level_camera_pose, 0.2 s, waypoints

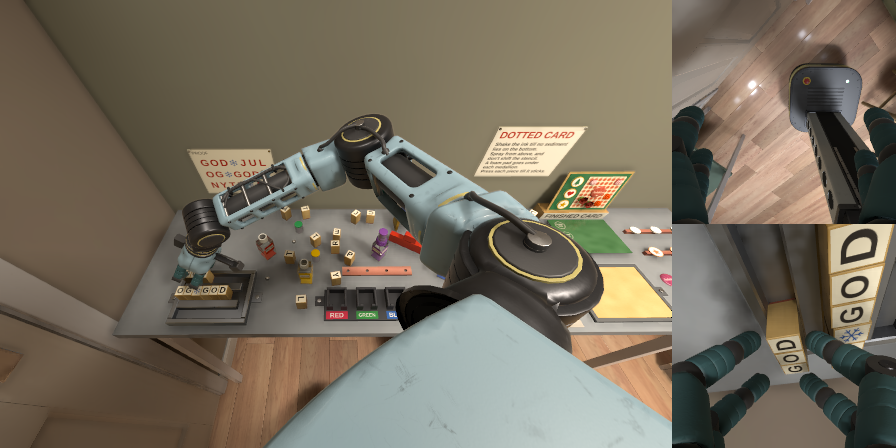R -330 541 311, -47 88 9, -22 -2 -97, 31, tips 19 -24 131, 19 23 131, -19 20 130, -19 -19 130. L -344 299 -101, 0 100 0, 70 0 71, 112, tips 19 66 131, 19 -66 131, -19 -66 131, -19 66 131. Base. Head -46 50. Camera 596, 0 77 64, 100 0 0
R417635328453588509478498403031t500500500i500500500m500500500r500500500 L414575225500600500570500571112t500500500i500500500m500500500r500500500 B500500500 E500500

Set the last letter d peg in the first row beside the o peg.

R417635328453588509478498403032i500501500m500503501r500497501
